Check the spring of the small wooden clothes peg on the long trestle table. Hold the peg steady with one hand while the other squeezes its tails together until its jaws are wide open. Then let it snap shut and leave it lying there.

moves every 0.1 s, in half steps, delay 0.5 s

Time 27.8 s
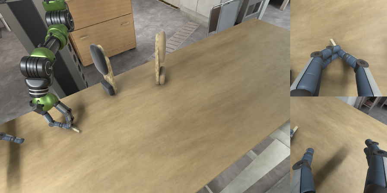C548 R382618295571563468474482405126t500425646i512574647m488574647e309553373 L416633334551578463415537462000t500506645i512496647m488493647e394581447

L487500530
Lm500502499
hold
hold
hold
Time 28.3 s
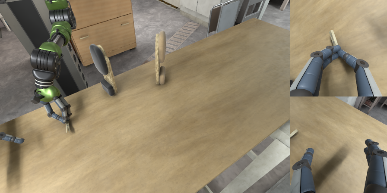C548 R381618294571563468474482405126t500425646i512574647m488574647e309553373 L410634341536578449408537491000t500506645i512496647m488495647e393583457

hold
hold
hold
hold
hold
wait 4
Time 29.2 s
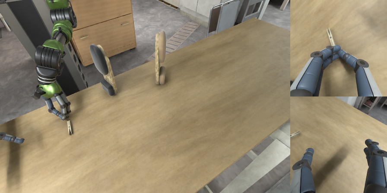C548 R382618294571563468474482405126t500425646i512574647m488574647e309553373 L408634345532579447407537499000t500506645i512496647m488496646e393583460

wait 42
L497486506t500499499i500501499m500500499
R501498504 L496476510t500505500i500495500m500495500
R511502511499500499500 L500474508506494506500t500512500i500487500m500488500
R524506522497502497500 L504480504511488511500t500514501i500485500m500486500
R536510532496502496500 L510484499518480519500
R546514536497502494500 L513488496522476523500
R550514538496504493500 L514488495525472526500
R552516539496504493500 L514488495525472526500
R552516542496504493500 L516488496525472526500
R550516540496502493500 L516488496526472527500
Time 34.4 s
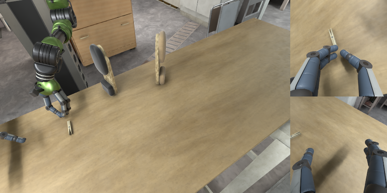C548 R383619296571562468473482405126t500425646i512574647m488574647e309553374 L408630346531581450406534498010t500515645i512487646m488487646e393583460

R550514540496502493500 L516488496526472527500
R550516540494502494500 L517488495526472527500
R552516542494504494500 L517488495525472526500
R552514539496504493500 L514488495525472526500
R543512533 L513490496521476522500
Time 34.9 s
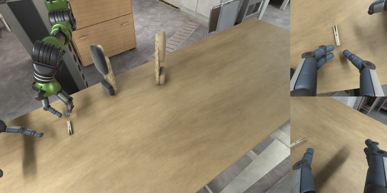C548 R394622303573558464470480407126t500425646i512574647m488574647e312558381 L411628345523593470403519484022t500520646i512481646m488481646e396582449

R534510529499502496500 L511492497517482517500
R518506519 L506494500510488510500
R508502511499500499500 L501496501506494506500
hold
hold
